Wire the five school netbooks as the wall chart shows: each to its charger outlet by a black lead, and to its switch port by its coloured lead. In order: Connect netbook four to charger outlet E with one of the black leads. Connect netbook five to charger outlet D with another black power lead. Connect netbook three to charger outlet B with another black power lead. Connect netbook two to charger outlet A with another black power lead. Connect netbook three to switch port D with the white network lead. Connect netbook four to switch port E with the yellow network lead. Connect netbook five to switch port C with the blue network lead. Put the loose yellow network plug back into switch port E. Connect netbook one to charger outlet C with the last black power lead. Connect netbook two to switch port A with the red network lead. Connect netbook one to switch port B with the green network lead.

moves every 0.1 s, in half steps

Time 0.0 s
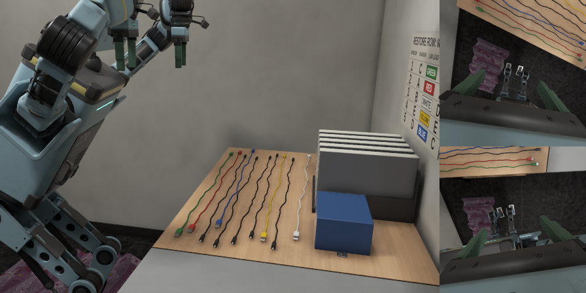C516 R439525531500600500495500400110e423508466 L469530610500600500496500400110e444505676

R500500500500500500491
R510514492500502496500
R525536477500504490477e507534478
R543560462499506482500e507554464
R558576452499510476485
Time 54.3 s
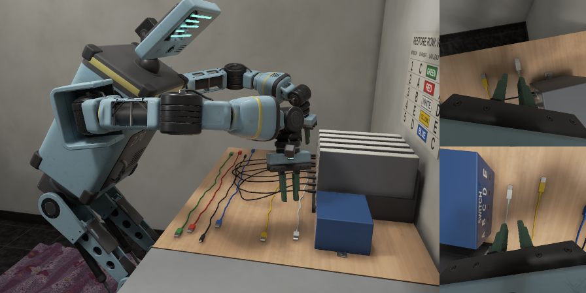C516 R552610498506598481400505494021e481546476 L593611657518594528583500445023e519545686

R507540410510554498500 L532534506495448503500
R514542433504544499500 L532540503498456500500
R516536457502534500500 L525536502500468500500
R510520481500518498500 L515520501500484500500
L506506501500494498500
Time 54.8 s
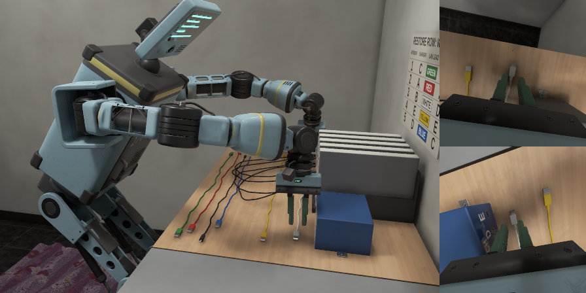C516 R554619485501598483403506525021e481552474 L599619658508595531596501472023e525552672

hold
R500500500
R500502500500500500500 L500500500
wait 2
R500498500
hold
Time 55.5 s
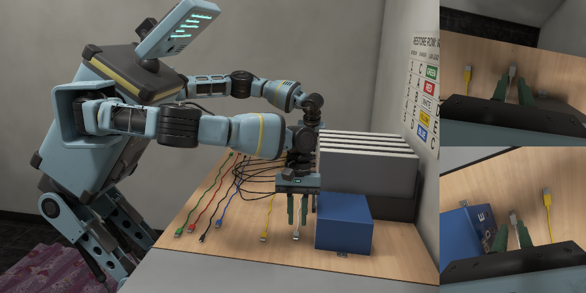C516 R554618485502598483403506525021e480552474 L599619658509595531596500473023e525552673

hold
R500518498 L500518510
R499534496 L502536518500498500500
R500540498e503512503 L502542516
R500532500 L501532506
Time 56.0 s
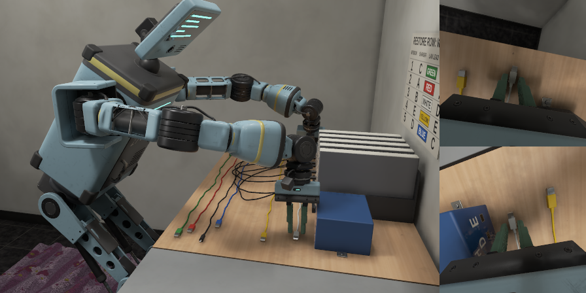C516 R554625484501598482403506525021e481554474 L599626660508595531596500474023e525555673

R500518500 L500518502
hold
hold
R500500500500500500479 L500502500500500500478
hold
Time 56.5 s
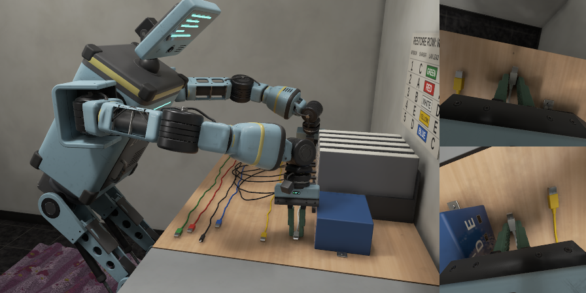C516 R554626484502598483403506525013e481555475 L599627661509595531596500474014e526557673

hold
hold
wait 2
R492480502 L494482501
R481462505 L481462505e491468529
R453454511 L451454512e477458559
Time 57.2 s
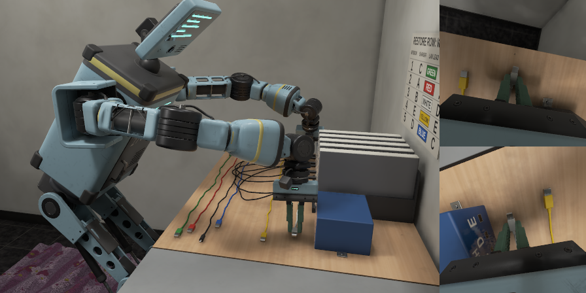C516 R552622485502598482403506525013e479553473 L598623661509595531596500473013e524553676

R424462517500500502500 L422460517e463458583
R404466522501500504500 L400464522500498502500
R391468525 L388466523
R385466526501500504500 L384466524
R383468527 L381468525
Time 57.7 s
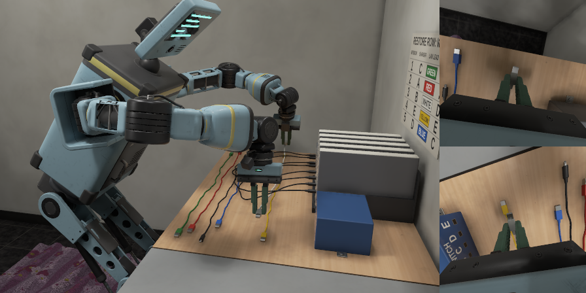C516 R527613491501599483403505525013e463546459 L572613666509595531597499474013e511545700

R385470526501500506500e440482465 L383468525
R385470526e441484469 L383468527
R384470524499502506500e441486471 L383468527
R384470524499500506500e445488477 L382468523500500502500
R397466523499492504500 L389464509500508502500
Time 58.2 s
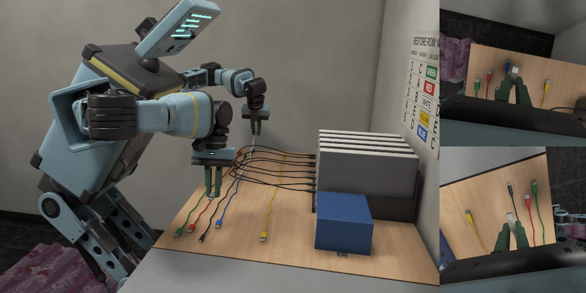C516 R497604499498599483403502525013e447542450 L540604672509595530596499474013e491547718

R412466520501480504500 L401464489500520502500
R453468510501462504500 L438464456500538502500
R500472498501446504500 L478470421500552502500e538462470
R541478490501436504500 L515476395502562501500
R564482484500434502500e514492507 L535480384500566502500
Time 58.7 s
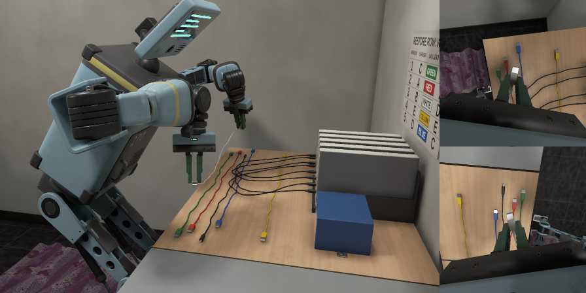C516 R489596500502599484401500486013e441541448 L527596658520595526580500440013e492542716

R572486482500434500500e516490508 L543484380499564502500
R572490484500436498500 L545486380498562500500
R570498485500440498500 L544490378498560499500
R568506485500444498500 L542492376498556500500
R567512486500450498500 L540496377500548500500e556478408
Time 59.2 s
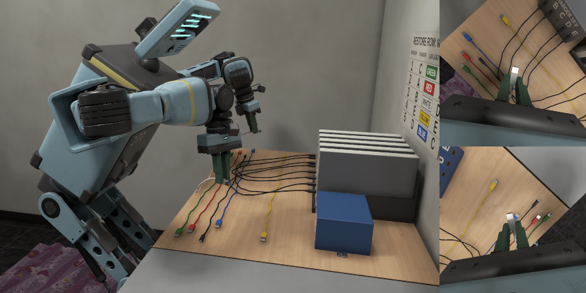C516 R508595496510599487425500434013e446541450 L538592625529595512535501406013e511533695

R565518486500456498500 L538500377500544498500
R562526485500462500500 L535502376498540499500
R562534485500464500500 L533504374498534500500
R561538487501466498500e528512512 L533506374498532500500e534502395
R561538487501470498500 L533508376498532500500e526504397
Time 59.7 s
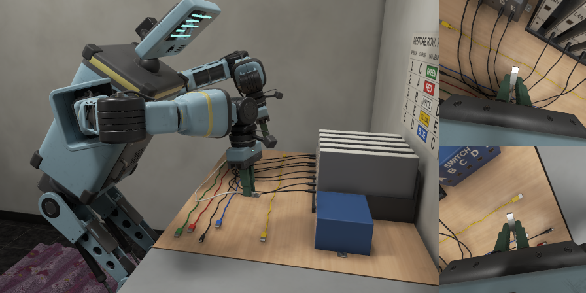C516 R525603492514599492453500412013e454544453 L547593593531595501501501400013e523531668

R560538485500470498500 L534508378498530499500
R560540485500472500500 L535510384498528499500
R565540486500476500500 L543512401500524498500
R567540486500482498500 L553512421500518500500
R565538486 L558512451498510500500
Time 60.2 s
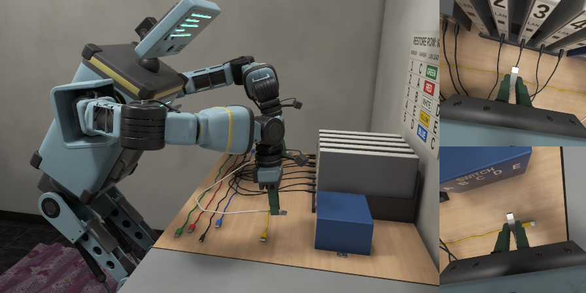C516 R542613487515599496475500403013e464549459 L558596565531595494477501403013e526536643

R561532487 L559512473
R553524489 L554512487
R543514489 L545512489
R525508494 L527506493
hold
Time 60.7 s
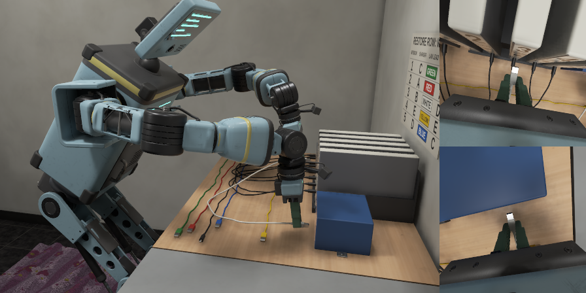C516 R555619484516599496476500403013e473554466 L570599560530595493476500403013e527541636

hold
hold
hold
R506498499 L514502499500498500500
R510498498500498500500 L524502496
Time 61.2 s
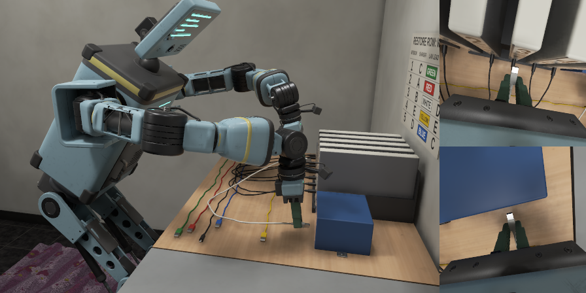C516 R555619484516599496476500403013e473554466 L572599560531595493477500403013e527541636

R512498497 L524500496
R514500497 L517498496498500499500
R514500497 L514500497
R512500497 L514500497
R508500498
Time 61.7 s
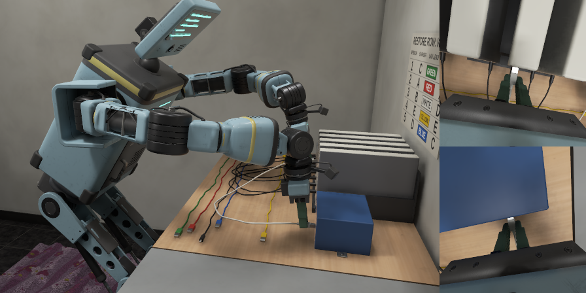C516 R558619483516599496477500403013e475554469 L576599559531595492477499403013e526543633

R504500499
hold
hold
R512498497 L512500497
R519498495 L519500495
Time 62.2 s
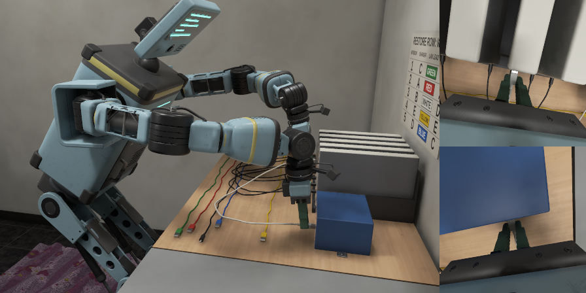C516 R559619483515599497477500403013e476555469 L578599559531595492477499403013e526543632

R527496493 L525500494
R527498493 L525500494
R523498494 L521500495
hold
L517500496
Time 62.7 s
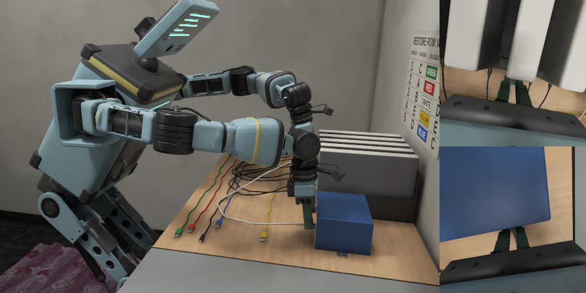C516 R561619483514599496477500403013e479555472 L579599559529595493477500403013e526544629

hold
hold
R506498499 L508500498
R498498500 L500500500
L498500500
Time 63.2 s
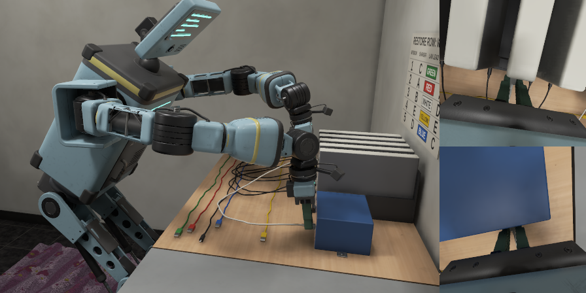C516 R561619483516599496477500403013e478555471 L579599558531595492477499403013e526543631

R498496500
hold
hold
hold
hold
L498498500
hold
hold
R498498500
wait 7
R500500500500500500510 L496498501500500500510
R500500500500500500509 L496498501500500500509
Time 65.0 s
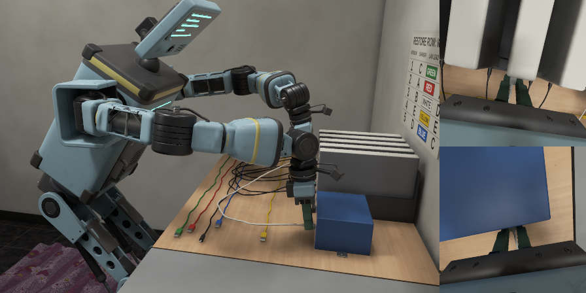C516 R561619483516599496477500403023e478555471 L579599558531595492477499403021e526543631

hold
hold
R500500500
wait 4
L502500500
hold
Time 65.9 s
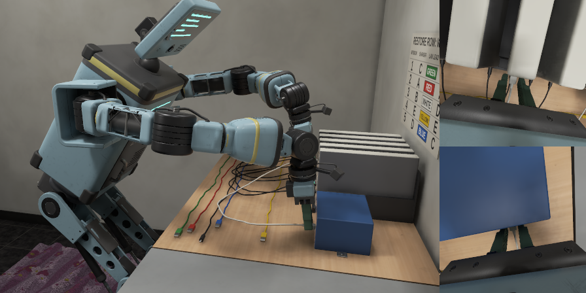C516 R561619483516599496477500403022e478555471 L579599559531595492477499403022e526543631

hold
R498496500 L498498500
R486478503 L487482505500498500500
R470456505500504500500 L471462517500496500500
R445450510500512498500 L452454539500490498500
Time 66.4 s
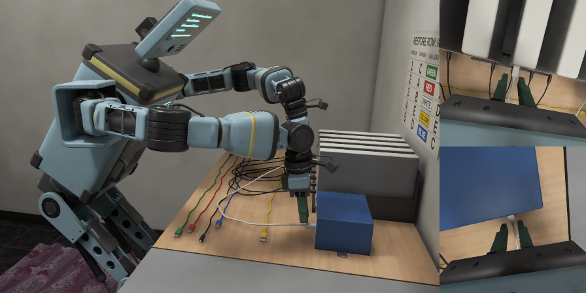C516 R557613484517598495474500403022e475552468 L575594561532595492479499402022e526540634

R425458514499518496500 L442460564501482496500
R423470513498528492500 L447474587501470494500
R434480510495538489500 L462488604501462494500
R453490503493546487500 L484504617500454492500
R471498499491552488500 L502516623502448491500
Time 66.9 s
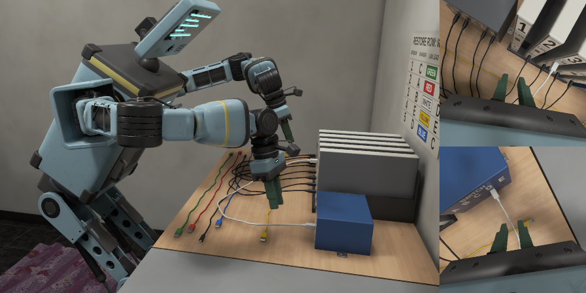C516 R540607486523596484444500417022e461547457 L565590587539592504512499401022e525533657

R483502496491554488500 L513522627504444491500e487498573
R488504495488556486500e513490509 L515526626503444489500e485498565
R488506495485556489500 L514526624505446488500
R489504497485554489500 L516524624508446490500
R488506495484554492500 L516526624508446492500
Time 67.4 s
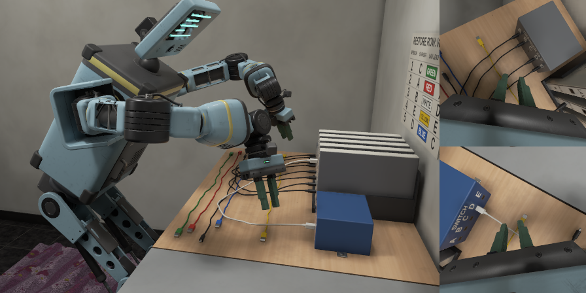C516 R537608485520590461410500455022e465546460 L568596621539587529560500420022e522534675

R488506495482556494500 L514526622508446492500
R491510498483556496500 L515530618508446492500
R489514499484554496500 L513538612509446494500
R489526499487552499500 L509556595509446496500e499528515
R491536498492548500500 L506570575506450499500e506532501
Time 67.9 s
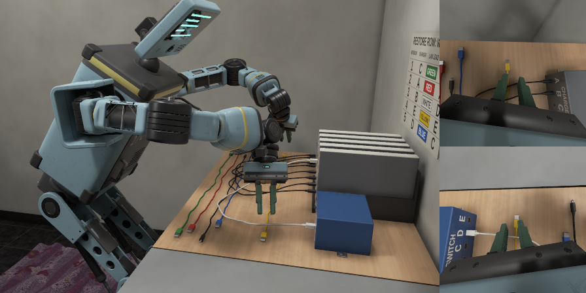C516 R534612484497583444400500505022e475549469 L571608650523582552591500459022e519541685

R494538499496538501500 L506570550504462499500
R496532499498528500500 L503558530502474500500
R498518500500516500500 L499532513500486498500
L499510504
L500500500500500500500
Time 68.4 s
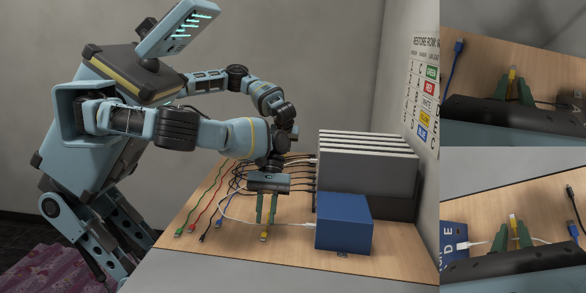C516 R533618484487582444403500522022e479553473 L572618656515582555597500475022e521547684

hold
hold
hold
R497512486 L503512512500498500500
R496524474 L505524521
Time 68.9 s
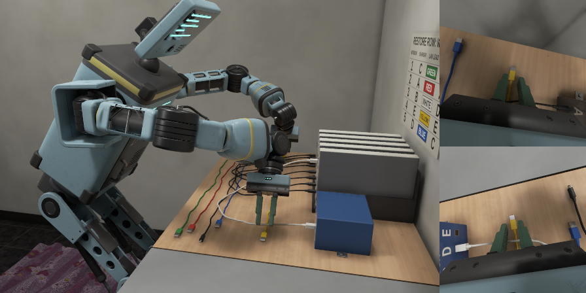C516 R532620482487582444402500522022e479554472 L572620658514582556597500476022e521547684

R497530480 L505530519500498500500
R501526496 L502528508
R501524506 L500524502
R500518510 L500518500
R501510506 L500510500
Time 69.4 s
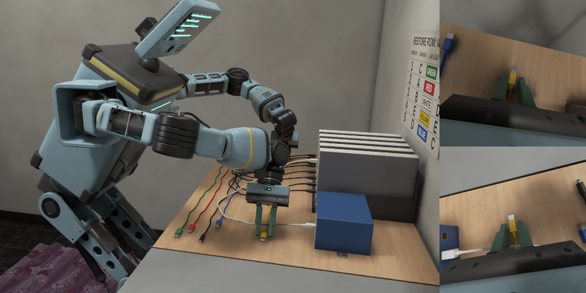C516 R533625482487582444402500522022e479557472 L573626660513582556597500476022e521551684

R500504502
hold
R500502500500500500478 L500502500500500500478
hold
R500502500
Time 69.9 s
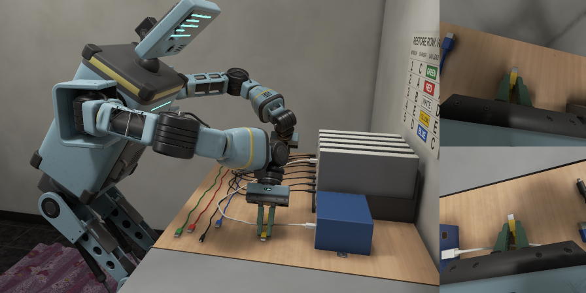C516 R533625482487582444402500522013e479557472 L573626660514582556597500476013e521551684

hold
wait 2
R498480500 L498480500
R488460503 L490458502
R459450508e478462477 L463448507
R428454516e468440471 L429454513
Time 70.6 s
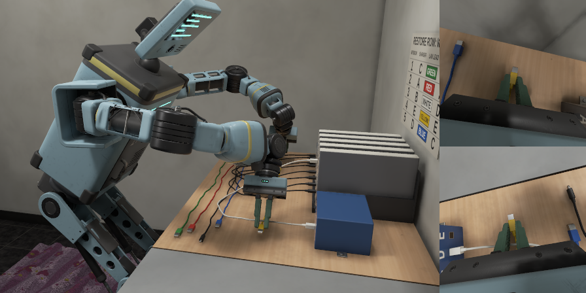C516 R529619483488582444402500522013e477553470 L569619660514582556597500476013e519547688

R402454522 L408456519
R389458525e476478477 L396458521e457478560
R386460524 L392458520
R386458524500500502500e456428480 L392458520
R384458524500498502500e461424491 L391456519502500501500
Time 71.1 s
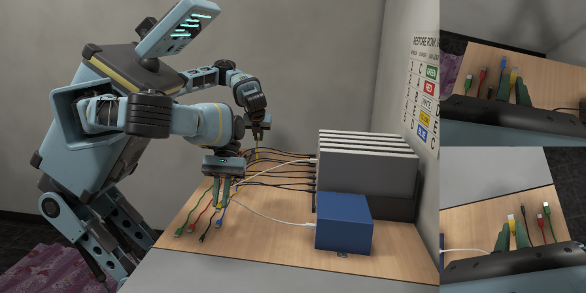C516 R501608490489582444402501521013e465540461 L542608665514582555597499476013e507543704

R391454525499496502500 L396454511502506501500
R416456517499482502500 L415454480500520502500
R450460508499464502500 L441458446500536502500
R499468496500448502500 L481466414502550501500e540458447
R540476488500440500500 L516474391502560501500e555452423
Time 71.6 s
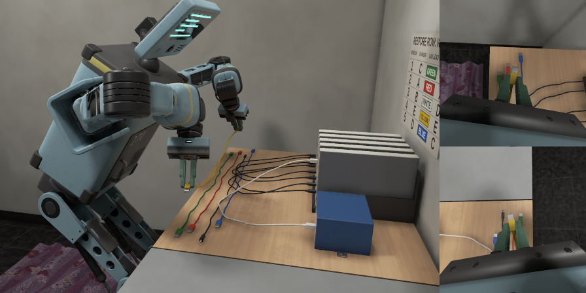C516 R484597494502582443400500495013e454532457 L524596656528582551588499452013e506537704

R560480485500438500500 L534480380500564502500e552460417
R564484484500438500500 L536486380498564500500e541472426
R567488486500440498500 L536488380498562500500e536478427
R564494484500442498500 L536490378500558500500e534484428
R564502484500448500500 L537492375500554500500e531490426
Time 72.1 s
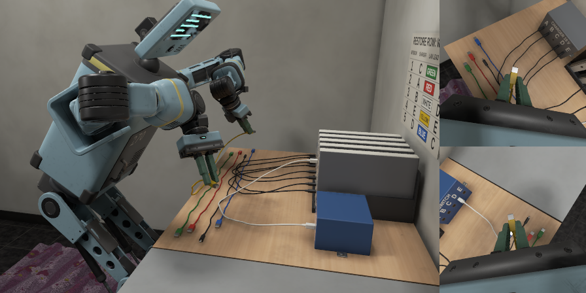C516 R501593489533582452418500443013e444534451 L533592624550582528548501412013e517529682

R562510485502452500500 L535496376498550500500e525492428
R561518487502458500500 L534498378498544500500e523496426
R558524486500462498500 L533500376498540500500e522504422
R558530486500466498500 L531504377498536500500e519508419
R556536486502470500500 L530508377498532499500e514508416
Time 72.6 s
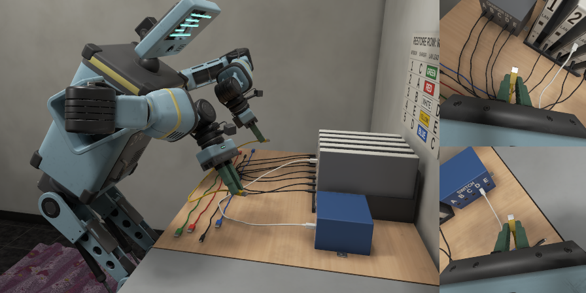C516 R517598485548582468445499416013e439539448 L542592591557582507510501401013e524529661

R554536487502472500500 L528508378498530499500e510508413
R554538487500472500500 L529508375500530500500
R556538486500472500500 L530508377500530500500
R556542486502474500500 L533510385498528500500
R561542487502478500500 L542510403498522499500
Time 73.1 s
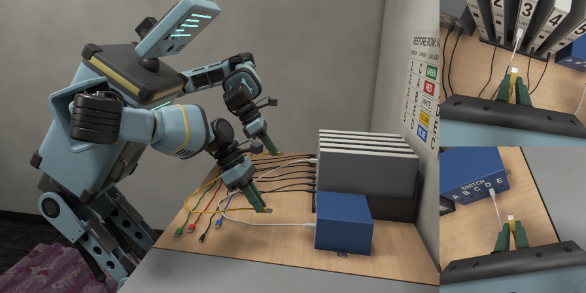C516 R532608481554582482469500405013e442543448 L550594559556582491484501401013e525533638

R565542486502484500500 L551512424498516499500
R565538486 L558514453
R561532489 L560514475498504500500
R553524491 L555512489
R541516492 L543510491
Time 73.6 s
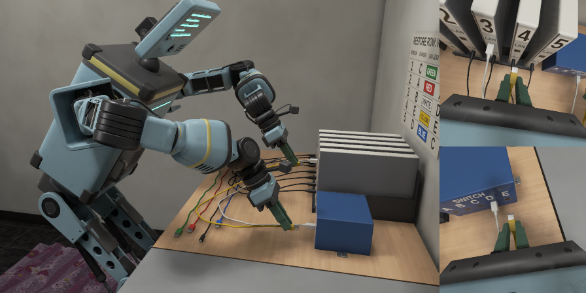C516 R549617477556582486476500403013e453547452 L564598547555582486476500403013e525539629

R523508494 L525506494
hold
hold
hold
R500500500500498500500
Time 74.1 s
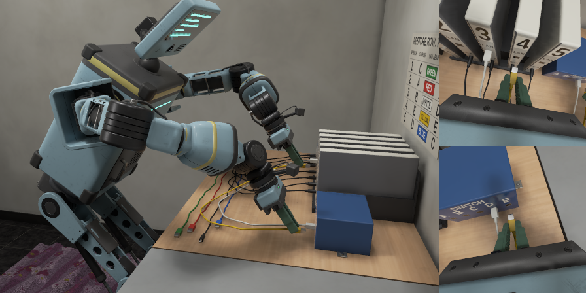C516 R552618476556582486476500403013e455548454 L567598546556582486476500403013e525540628

hold
hold
hold
R512500497 L512498497
R523502494 L523498494500498500500
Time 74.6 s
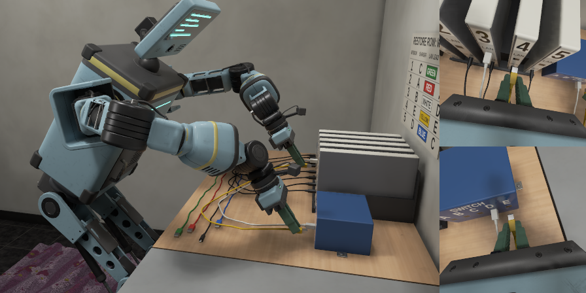C516 R553618476556582487476500403013e456548454 L569598545556582486476500403013e525541628

R524504496 L523500494
R518502498 L519500495
R516500496 L516500496500500498500
R514498497e515494509 L512500497
L508500498
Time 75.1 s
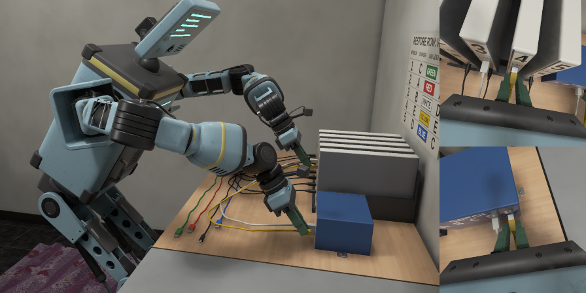C516 R558619475556582487476500403013e460548456 L573599544556582487477500403013e525542626

hold
R502500500
hold
R504500499
R510500498 L509498496
R517500496 L519498493
R523500494 L525498494
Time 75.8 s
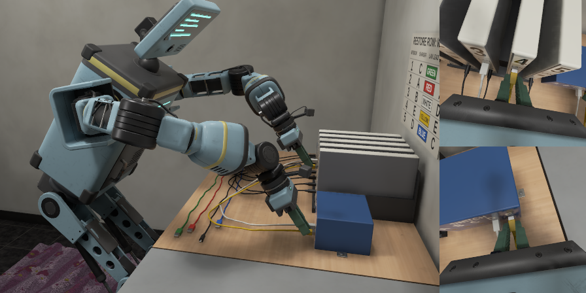C516 R559619475555582487476500403013e461547457 L574599544556582487477500403013e524543625

R525500494 L525498494
L523498494
hold
hold
hold
R506500499 L506498499
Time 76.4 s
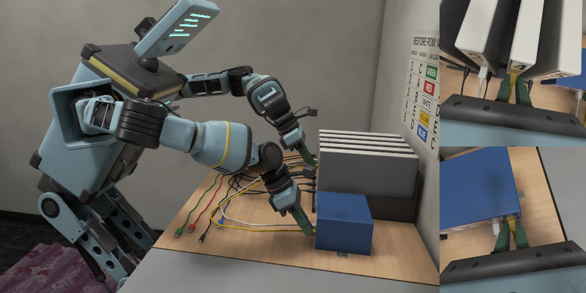C516 R560619474555583487476500403013e463548458 L576599544555583487477500403013e524543623

R498500500 L498498500
R496500501
L498498500
hold
hold
R496500501500500500510 L498498500500500500510
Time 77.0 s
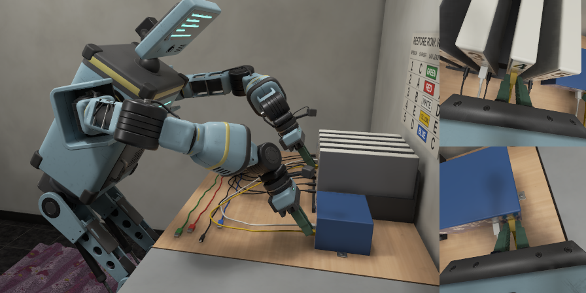C516 R560619474556582487476500403013e462548457 L576599544556582487477500403013e524543625

R496500501500500500509 L498498500500500500509
hold
hold
hold
hold
hold
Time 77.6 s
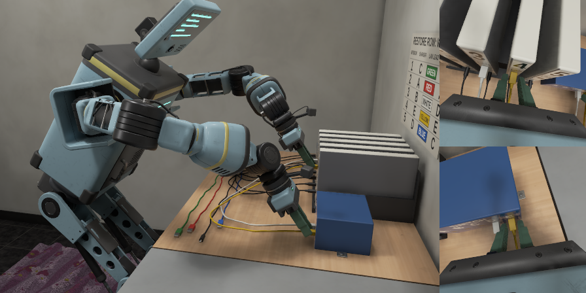C516 R560619474556582487476500403022e461548457 L575598544556582487477500403022e524543625

R483484504 L483486506
R463470509500502500500 L465470517500498500500
R444462516500508500500 L454462540500490500500
R433466523500514500500 L450466564500484500500
R430472525498520500500e468478487 L451474584500478500500
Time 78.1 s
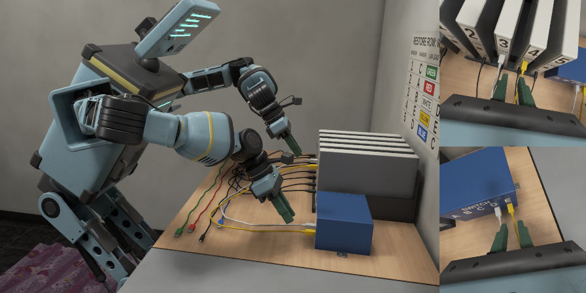C516 R547611479555582482469500405022e453545453 L565590554558581491485500401022e525536633

R434478526499526502500e480482493 L456482595500474500500e500464566
R442486525500530502500e493492498 L464494606500468502500
R452492524500532500500e505490503 L471502610500464502500
R460500522500534500500 L477516617502462501500
R465500523500536502500 L482516620502462501500
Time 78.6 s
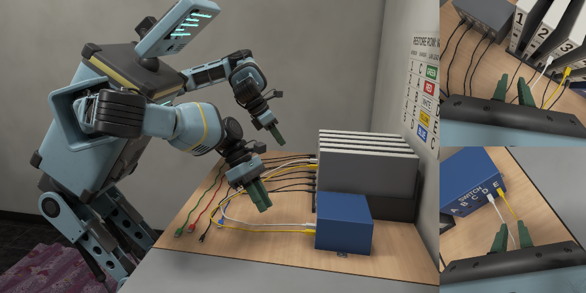C516 R533608485548582467443500418022e452541453 L556591583557581509516500401022e525530652

R466502523500536502500 L483518622500460502500
R466502523498536500500 L482518620500460500500
R466502523498536500500 L483520622502460500500
R466502523500536502500 L482518620502460501500
R466502523500536502500 L482518620500460502500
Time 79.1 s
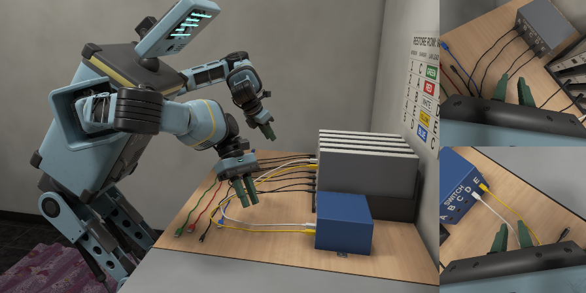C516 R524608491534582453419500442022e461541458 L551595615550582528550500413022e522532672

R466502523500536500500e533494525 L482518620500460502500e472510579
R466502523500536500500e531494525 L482520618500460502500e469510574
R464502521500536500500 L482518618500460500500
R466502523500536502500 L482516618502462500500
R467502525500536502500 L481520616502462500500
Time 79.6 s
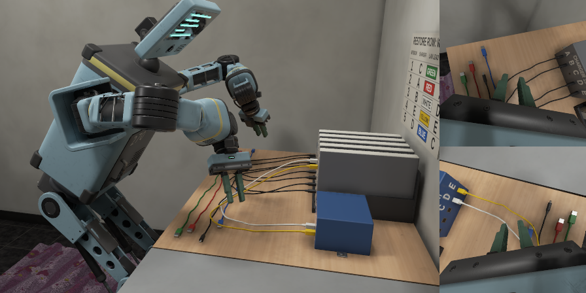C516 R515609498516582445404500472022e469541464 L546600647537582544577500437022e513537694

R466506523500538500500e527500524 L480526612500460500500
R468514520500538500500e525488527 L480536604500460502500
R471526517500538500500e528498530 L483552591500460502500
R475534516500536500500e524512521 L485564574502460500500
R480536511500530502500 L488562552502468500500
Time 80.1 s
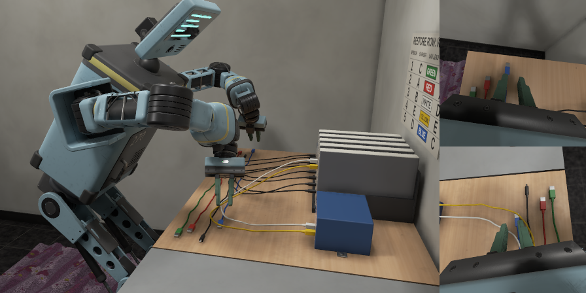C516 R507615503497582443400500506022e476541471 L542613672518582555595500469022e502546709

R487530507500524502500 L490550533500476500500
R493516504 L494528516
R497504503500504500500 L498510507500496500500
R500500500
hold
hold
